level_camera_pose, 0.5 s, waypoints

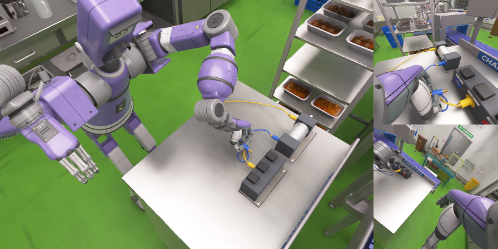R -284 535 292, 0 100 0, 79 0 -62, 96, tips 15 -12 123, 21 106 124, 4 106 125, -13 107 122. L 171 758 442, 21 88 -43, -70 -17 -69, 2, tips 18 -34 106, 19 -56 108, 7 -45 63, -10 -43 55. Base. Camera 1847, -3 81 58, 100 3 0
R429634323500600500579500438096t500500500i500500500m500500500r500500500 L543690361521588457430483431002t500500500i500500500m500500500r500500500 B500500500

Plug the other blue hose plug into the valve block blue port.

L550692358525587459436483425000t500493497i501508496
